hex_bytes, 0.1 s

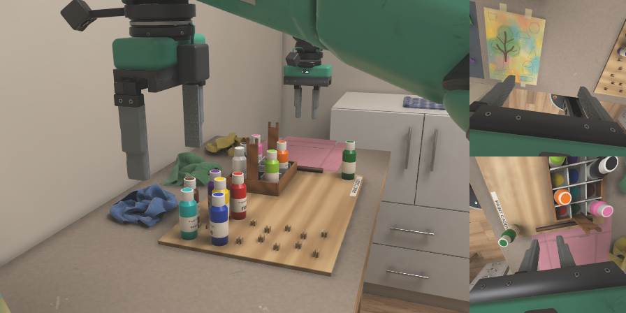R 178 246 1146, 0 100 0, -93 0 37, 30. L -73 143 481, 0 100 0, 37 0 93, 110. Base. Camera 1242, 0 30 95, 100 1 0

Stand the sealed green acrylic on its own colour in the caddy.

7CF6D080E800800800BA7800800800800800800000800800800
